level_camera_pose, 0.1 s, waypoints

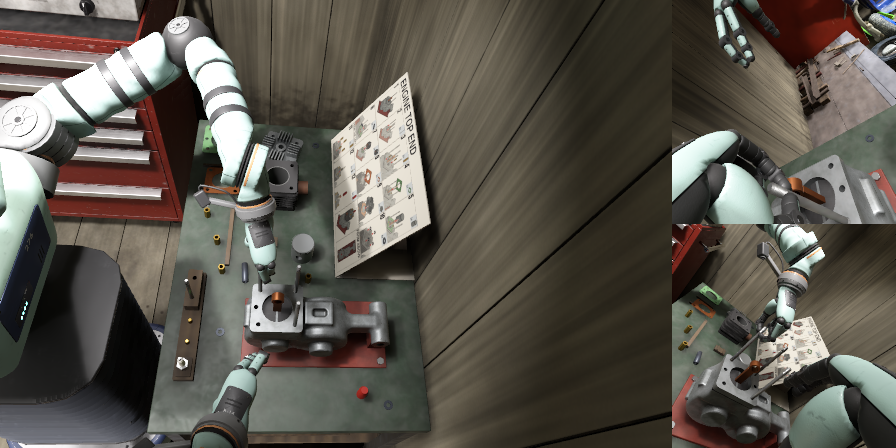R -40 715 146, 7 98 20, 35 -21 91, 81, tips 13 -10 103, 18 89 104, 3 90 105. L -32 777 366, 2 100 -2, -41 3 91, 0, tips 15 -31 90, 15 -46 92, 5 -38 52. Base. Camera 1797, 11 85 52, 99 -13 0
R490679287507598520535479591081t500500500i500500500m500500500 L492694341502600498459503591000t500500500i500500500m500500500 B500500500

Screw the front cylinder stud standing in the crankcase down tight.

R490679286508598519535480591081 L492694341498600497531504595000t501486491i503514490m500500501
